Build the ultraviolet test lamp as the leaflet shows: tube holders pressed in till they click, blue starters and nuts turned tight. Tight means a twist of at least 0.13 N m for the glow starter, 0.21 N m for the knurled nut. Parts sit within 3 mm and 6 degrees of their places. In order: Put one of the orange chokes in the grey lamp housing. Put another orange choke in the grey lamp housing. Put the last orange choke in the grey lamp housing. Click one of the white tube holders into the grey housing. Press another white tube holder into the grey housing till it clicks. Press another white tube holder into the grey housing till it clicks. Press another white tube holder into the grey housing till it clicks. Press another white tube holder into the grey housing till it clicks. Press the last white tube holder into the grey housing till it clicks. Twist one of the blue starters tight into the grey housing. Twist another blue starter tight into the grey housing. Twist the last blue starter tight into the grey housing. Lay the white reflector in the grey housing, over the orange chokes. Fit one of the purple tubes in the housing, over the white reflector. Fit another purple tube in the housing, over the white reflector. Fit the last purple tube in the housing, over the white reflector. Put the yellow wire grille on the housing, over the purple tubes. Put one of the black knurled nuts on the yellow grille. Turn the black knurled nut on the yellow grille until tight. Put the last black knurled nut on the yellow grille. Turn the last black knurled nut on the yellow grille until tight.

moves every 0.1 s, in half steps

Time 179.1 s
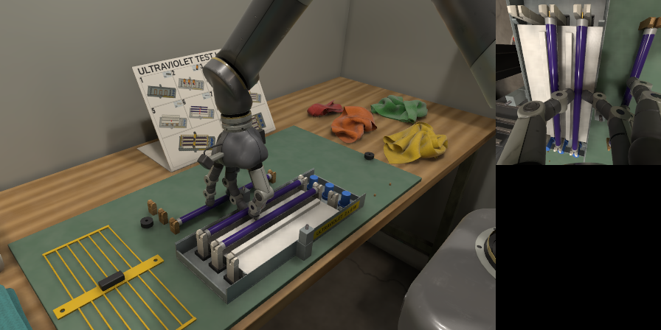C530 R502621418512599489432516572011t500481676i530594676m500516679r470594677e543482378

R500500500t500498500m500502500
Rt500497500m500503500
Rt500496500m500503500
Ri500502499m500504500r500502499
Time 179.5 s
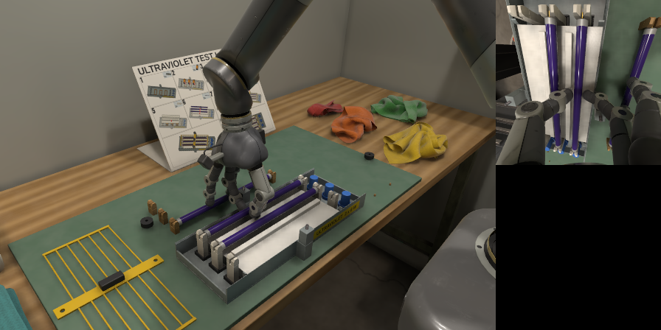C530 R502621419512599489432516572018t500478676i530594676m500519679r470594677e543482378

Rt500498500i500513494r500514493
Ri500520489r500517491
Rr500520488
Ri500515490r500515489
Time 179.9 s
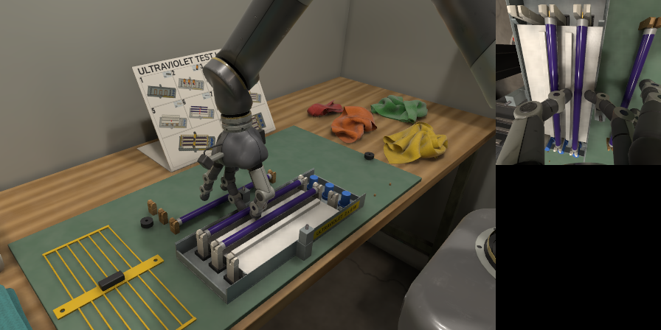C530 R502621419512599489432516572022t500476676i530613666m500521679r470614666e543482378

Ri500511492r500511491
Ri500509493r500508493
Ri500505495
Ri500503497
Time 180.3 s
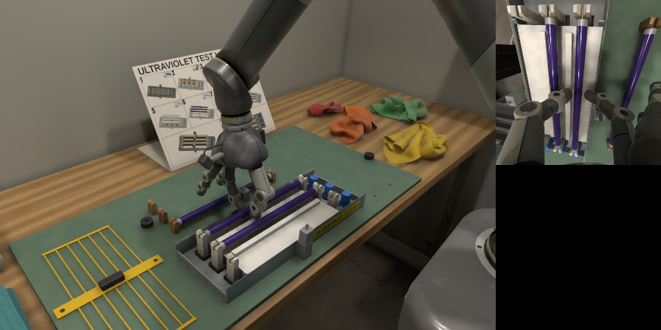C530 R502621419512599489432516572022t500476676i530623658m500521679r470624658e543482378

R500498500
R500490500r500501499
R500478500
R497460503504500501500
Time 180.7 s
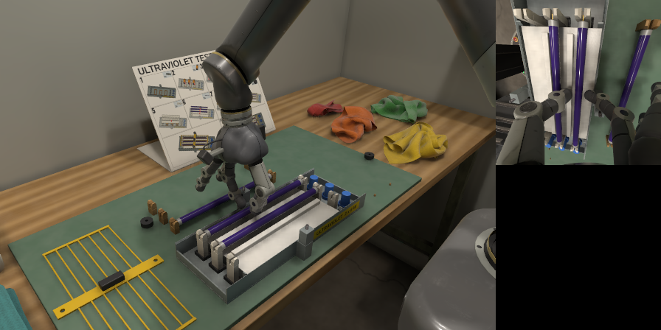C530 R502619419512599489432516572022t500476676i530624657m500521679r470624657e544481377

R492448510505500504500t500499500
R477450524510500512500
R462462540519500519500
R449482552525500526500
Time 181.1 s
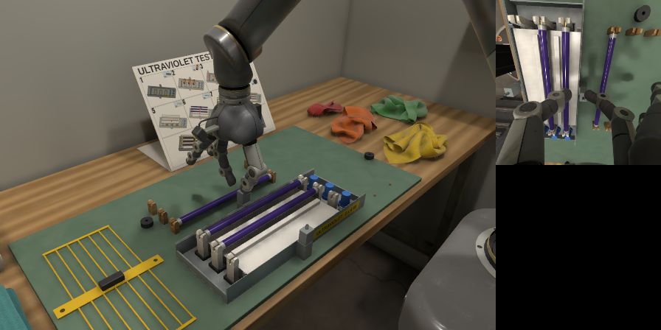C530 R497608424503600498432503573022t500476676i530624657m500521679r470625657e549476373

R441502558530500530500
R451522548525500526500i500501500
R467538533517500519500
R483548517511500510500
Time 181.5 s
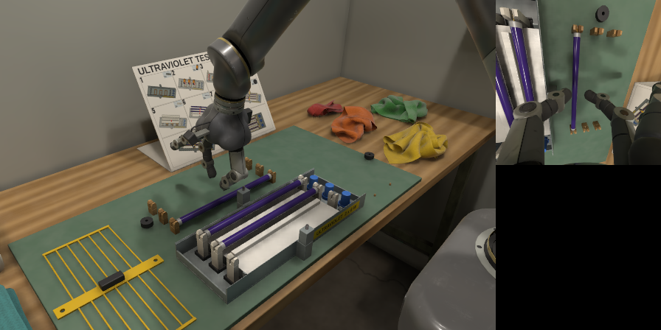C530 R485613435485598516433478571023t500476676i530625656m500521679r470625657e548477374

R494548506
R500538500
R503524499
R503512499
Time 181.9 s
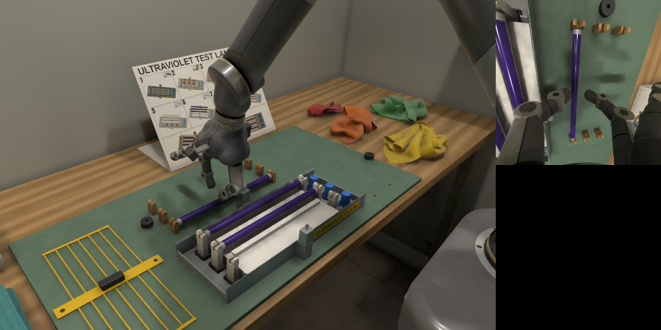C530 R485620436484597518434476571023t500476676i530625657m500521679r470625657e544481377

hold
hold
R500500500
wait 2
R500508500
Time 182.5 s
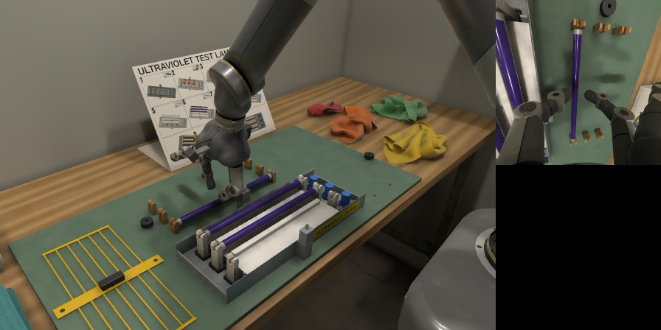C530 R485621436484597518434476571023t500476676i530625657m500521679r470625657e544481377

R498518499
R498530499500502500500
R498536499
R500528500
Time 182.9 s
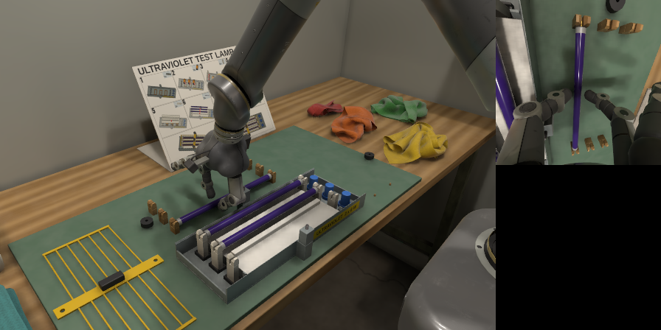C530 R484628435484597518434476571023t500476676i530625657m500521679r470625657e541484379

R500516500
R500506500
hold
hold
Rt500505500m500494499
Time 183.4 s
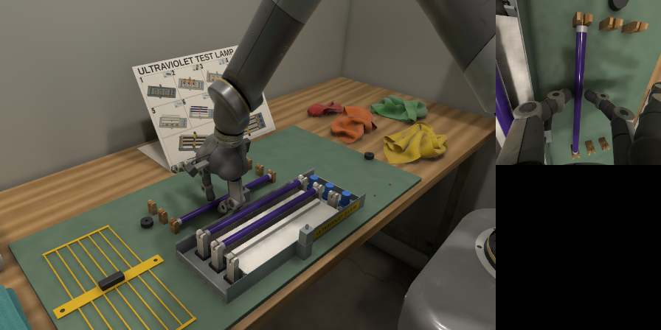C530 R484629435484597518434476571023t500476676i530625657m500521679r470625657e540485380

hold
Rt500505500m500494500
Rt500505500m500495500
Rt500505500m500501500
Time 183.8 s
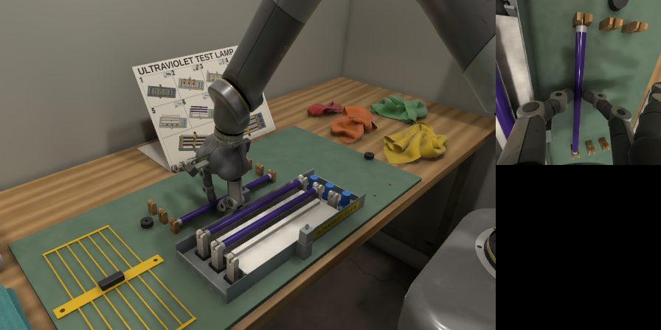C530 R484629435484597518434476571013t500480676i530625657m500516678r470625657e540485380

Rt500502499i500499501m500495498r500499501
Rt500504498i500496504m500489496r500494505
Rt500507497i500493506m500484494r500493506
Rt500507497i500492507m500486494r500492506
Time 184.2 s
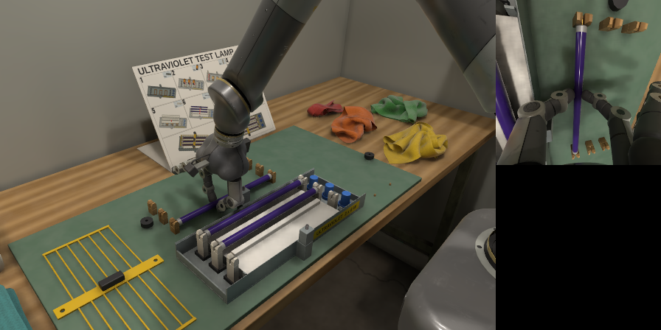C530 R484629435484597518434476571010t500481676i530621660m500515678r470620661e540485380

Rt500509497i500492506m500486495r500492506
Ri500492506r500492506
Ri500492506r500492505
Rt500508497i500492505m500486494r500492505
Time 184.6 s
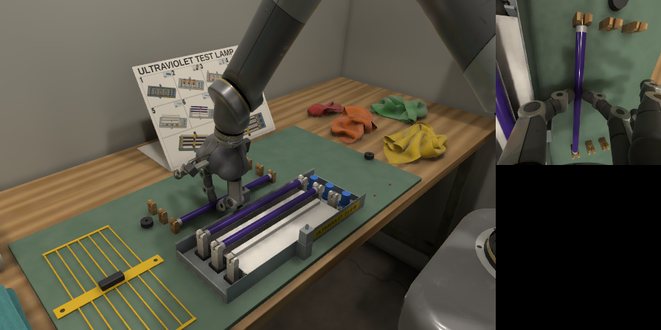C530 R484629435484597518434476571010t500482676i530612668m500515678r470611668e540485380

Rr500492505
R500496500i500497502r500492505
R500490500i500495503r500492504
R502480501r500492504
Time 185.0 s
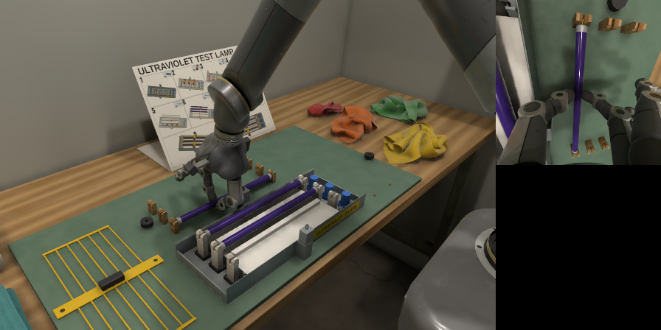C530 R484628435484597518434476571010t500482676i530605672m500515678r470601673e541484380

R502462501i500498501r500494503
R500438500i500499500
R505426491
R518428481i500498501
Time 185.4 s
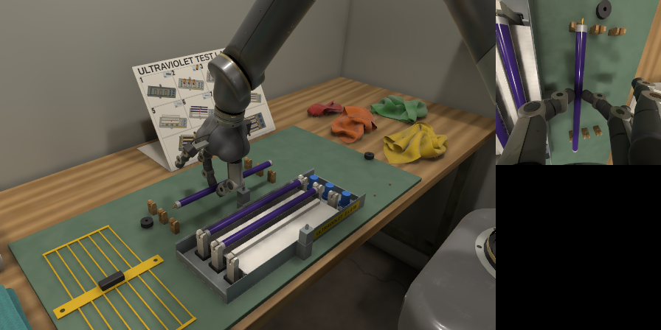C530 R485616435484597518434476571010t500482676i530602673m500515678r470595676e546478375

R534444463i500496502
R553466442
R570484423
R580494412
